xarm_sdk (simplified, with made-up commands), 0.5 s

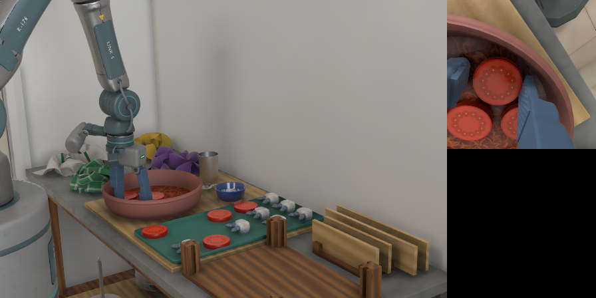R 365 210 41, -5 4 -100, -73 68 6, 61. Base. Camera 49 -1374 622, 33 90 -28, 93 -36 -4
arm.set_servo_cartesian([365.5, 209.8, 41.1, 176.4, -0.2, -133.2])
arm.set_gripper_position(574)
base.move(0.0, 0.0, 0.0)

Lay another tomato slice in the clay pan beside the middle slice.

arm.set_servo_cartesian([365.8, 192.4, 87.5, 176.6, -0.1, -130.9])
base.move(0.0, 0.2, 0.0)
